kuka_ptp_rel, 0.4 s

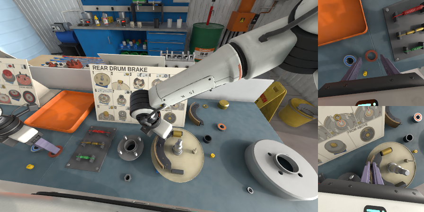R joints 113 -6 -118 102 -84 68 -45, 384 30 97, 23 -15 -96, -53 -85 0, 9. L joints 38 105 -64 109 93 -62 -3, 285 534 48, 0 0 -100, -17 -99 0, 72. Torso joints 366. Base. Head 6 47. Camera 150 9 535, 68 7 -73, 11 -99 0

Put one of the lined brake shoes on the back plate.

R: PTP_REL {A1 -0.57, A2 -0.37, A3 -0.67, A4 0.21, A5 -1.11, A6 -0.68, A7 0.52}
R: GRIP(0.4)
L: PTP_REL {A1 -0.01, A2 -0.10, A3 0.03, A4 -0.12, A5 0.01, A6 -0.07, A7 -0.04}
